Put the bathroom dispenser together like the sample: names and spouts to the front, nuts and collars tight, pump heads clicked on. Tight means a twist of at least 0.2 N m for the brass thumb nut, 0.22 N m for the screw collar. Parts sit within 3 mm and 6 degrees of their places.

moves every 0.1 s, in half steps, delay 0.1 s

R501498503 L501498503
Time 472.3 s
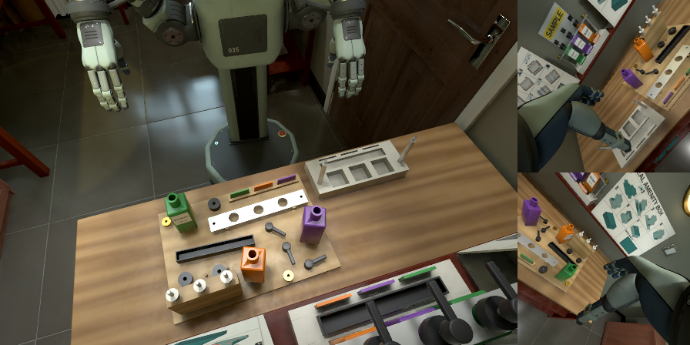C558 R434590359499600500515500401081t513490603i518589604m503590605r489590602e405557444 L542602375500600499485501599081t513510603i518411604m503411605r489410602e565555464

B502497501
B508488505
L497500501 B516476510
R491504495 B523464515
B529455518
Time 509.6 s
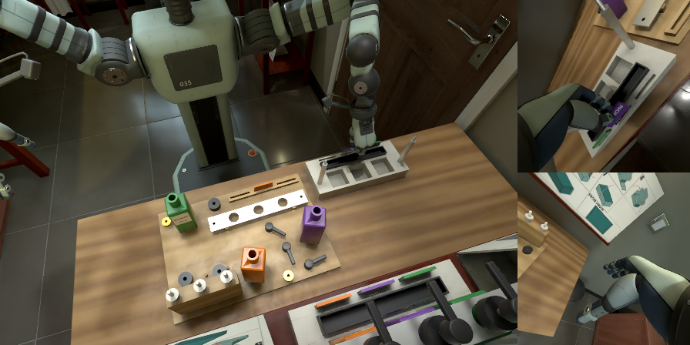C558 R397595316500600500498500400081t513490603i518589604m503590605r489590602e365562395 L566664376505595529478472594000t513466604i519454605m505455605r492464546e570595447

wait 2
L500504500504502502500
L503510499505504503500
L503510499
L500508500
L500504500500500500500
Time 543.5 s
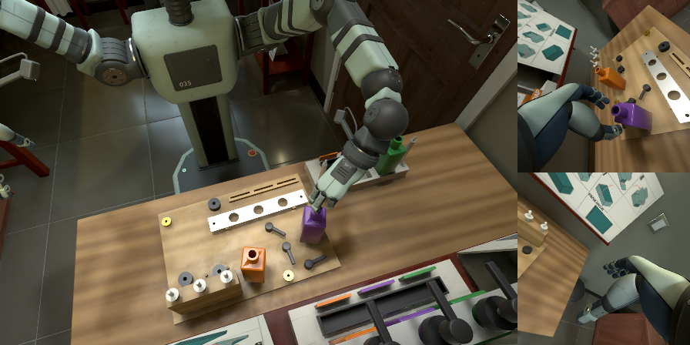C558 R397595316500600500498500400081t513490603i518589604m503590605r489590602e365562395 L533635318501600500581499558042t512488604i520434605m505434605r491466555e540582401

L482510491500530500500
L492508498500512500500
hold
hold
hold
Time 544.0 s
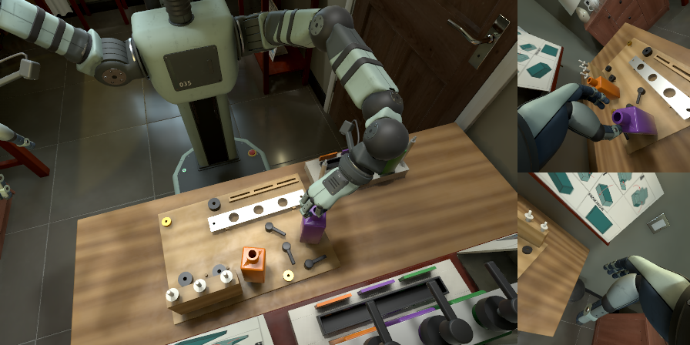C558 R397595317500600500498500400081t513490603i518589604m503590605r489590602e365562395 L530636317501600500589499546042t512488604i520434605m505434605r491466555e539588397

hold
L501514503497500501500t500499500
L501526503t501494500i500503500m500502500r500500499
L500534504t500498500i500502500m500501500r500501500
L498532504t500496500i500505500m500504500r500500501
L498524504t500496500i500505500m500505500r500500501
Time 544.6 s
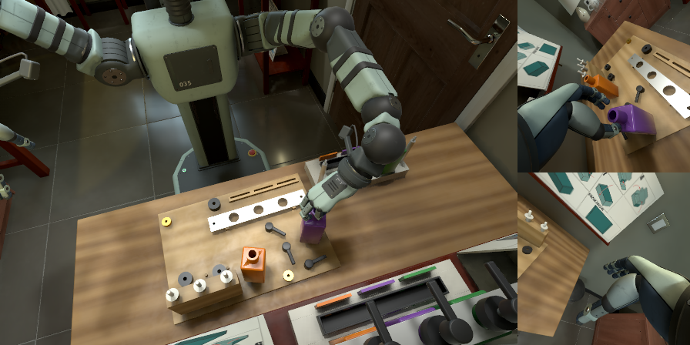C558 R397595316500600500498500400081t513490603i518589604m503590605r489590602e365562395 L530642317501600499589500546037t513485604i520436606m505435605r492466555e540589397

L499514502i500506500
Lt500496500i500506500m500505500
Lt500496500i500506500m500505500
Li500506500m500505500
Lt500496500i500506500m500505500
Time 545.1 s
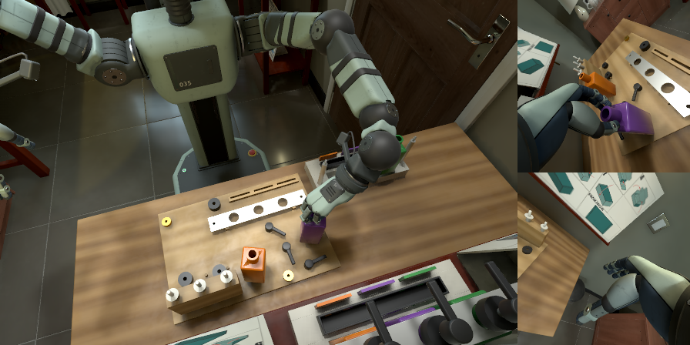C558 R397595316500600500498500400081t513490603i518589604m503590605r489590602e365562395 L530645317501600499589500546023t513479604i520445606m505443605r491466556e540589396

Lt500499500i500501500m500505500
Lt500501500m500505500
Lt500499500i500502499m500501500
Lt501492499i499506499m500501499r500500499
Lt501487497i499508498m500503498r500500497
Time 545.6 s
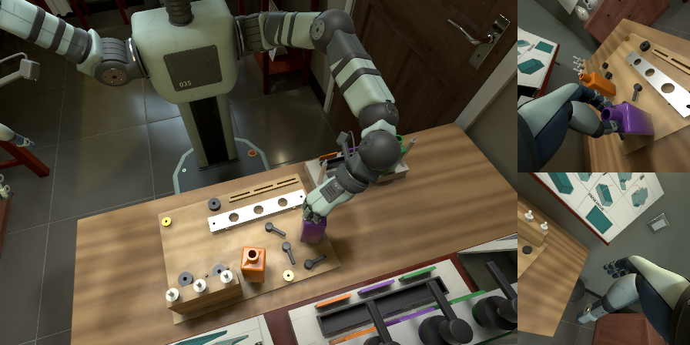C558 R397595316500600500498500400081t513490603i518589604m503590605r489590602e365562395 L530645317501600499589500546021t513480605i520447606m505447606r491466556e540589396

hold
Li499508498m500505498
Lt501489497r500500498
Lr500500498
hold
Lt501488497r500500498
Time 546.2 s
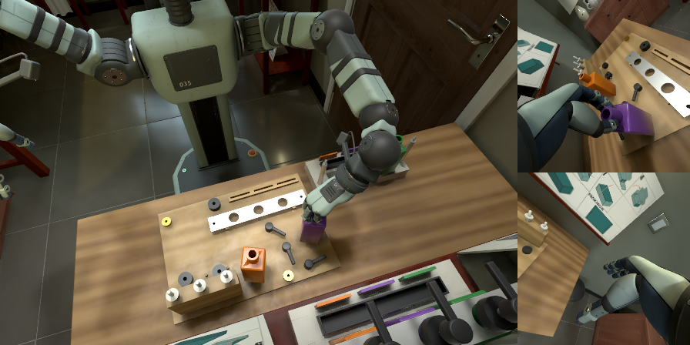C558 R397595316500600500498500400081t513490603i518589604m503590605r489590602e365562395 L530645317501600499589500546018t512478604i521448606m505447605r492466551e540589396

L500496504t501487497i498508497r500500498
L502480505500498500500t502487497r500500498
L504462506500492500500r500499498
L509448514499476502500t502486496r500499498
L516448522499456502500i499509497m500505498
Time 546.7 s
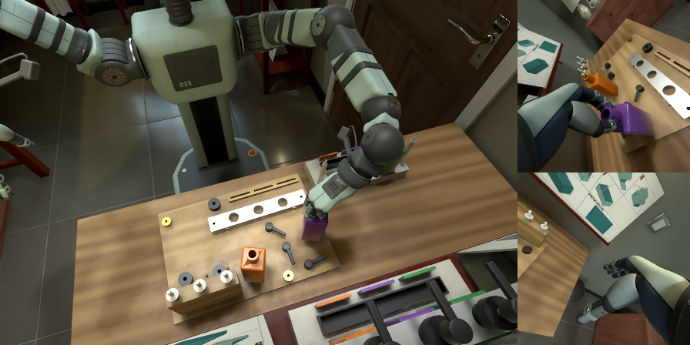C558 R397595316500600500498500400081t513490603i518589604m503590605r489590602e365562395 L531640317500600499587500550018t512478604i520448606m505447605r491466549e540587398

L521464529500442500500r500499499
L525482531500436500500t502485496m500506498r500499499
L525494531500436500500i498510497r500499499
L526498529500434500500
L526498529500434500500e482458545
